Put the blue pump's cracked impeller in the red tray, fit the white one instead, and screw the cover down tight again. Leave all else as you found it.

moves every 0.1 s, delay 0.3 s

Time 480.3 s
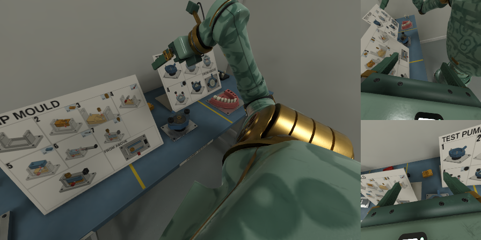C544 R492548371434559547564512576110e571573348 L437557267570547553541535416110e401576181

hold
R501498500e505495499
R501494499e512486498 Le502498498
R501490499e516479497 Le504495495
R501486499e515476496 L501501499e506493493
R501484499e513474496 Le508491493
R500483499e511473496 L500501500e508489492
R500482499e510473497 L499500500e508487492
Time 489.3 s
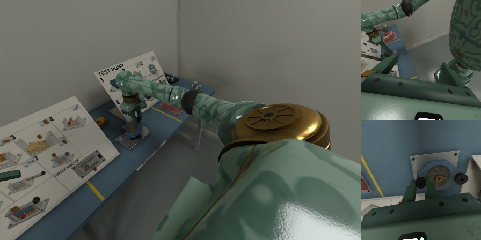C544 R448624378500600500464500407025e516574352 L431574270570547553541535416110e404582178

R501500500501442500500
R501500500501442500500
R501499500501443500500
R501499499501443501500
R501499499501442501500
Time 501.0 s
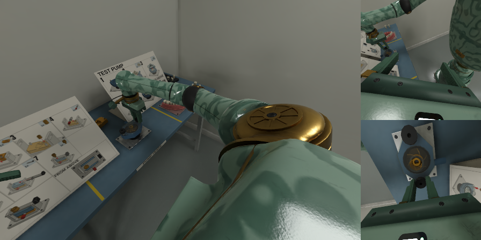C544 R448623378500600500416500555025e517571353 L431574270570547553541535416110e404582178

R501499499501443500500
R501499499500441500500
R501499499500441500500
R501499499500442500500
R501499499500442500500e499507496
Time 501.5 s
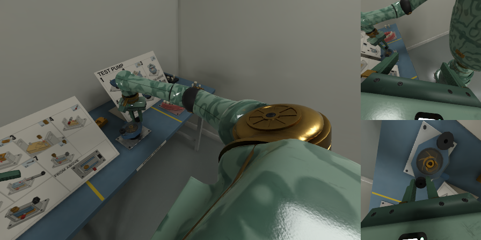C544 R448623378500600500402500480025e516572353 L431574270570547553541535416110e404582178

R501499499500441500500
R501499499500441500500
R501499500500442500500
R501499500500442501500
R501499500500442501500
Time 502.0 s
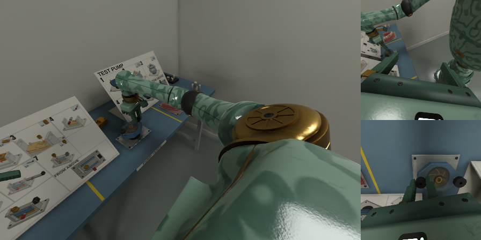C544 R448623378500600500473500404025e515575351 L431574270570547553541535416110e404582178

R501499500501442500500
R501499500501443500500
R501499500501443500500
R501499500501442500500
R501499500501442501500
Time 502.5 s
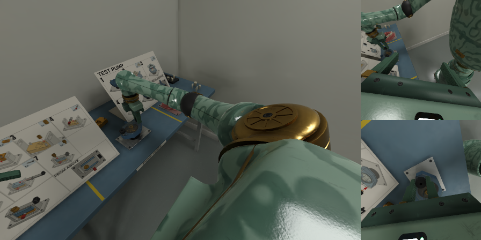C544 R448623378500600500573499432025e515576350 L431574270570547553541535416110e404582178

R501499500501442501500
R501499500501442500500
R501499500500443500500
R501499500500443501500
R501499500501443501500
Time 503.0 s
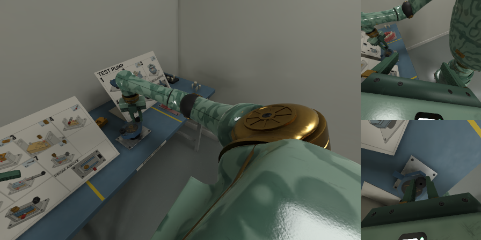C544 R448623378500600500594500534025e515577350 L431574270570547553541535416110e404582178

R501499500500442500500
R501499500500455500500
R501499500500478500500
hold
hold
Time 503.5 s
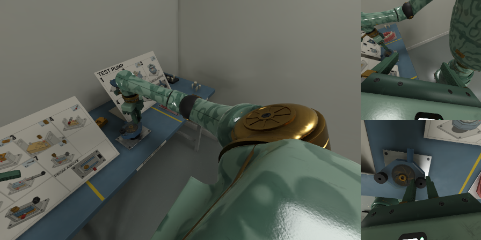C544 R448623378500600500516500599025e514578349 L431574270570547553541535416110e404582178

R501499500500500500510
R501499500500500500508
hold
hold
R500500499500504500500
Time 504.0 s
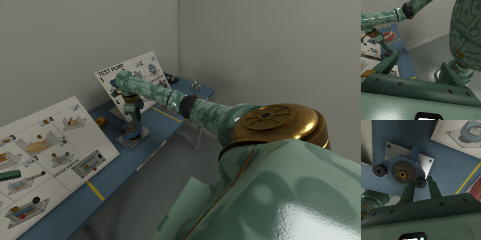C544 R448623378500600500505500600035e514578349 L431574270570547553541535416110e404582178

R500500499500524500500
R500499500500546500500
R500499500500555500500e500501499
R500500499500557500500
R500500499500556500500
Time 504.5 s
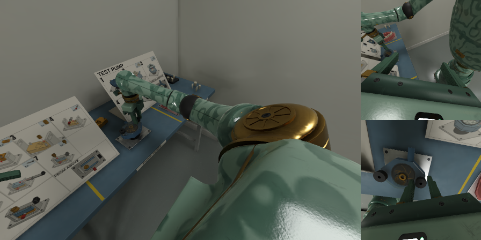C544 R448623378500600500530500595033e514578349 L431574270570547553541535416110e404582178

R501499500500557500500
R501499500500557500500
R500499500500557500500
R500499500500557500500
R501499500500557501500
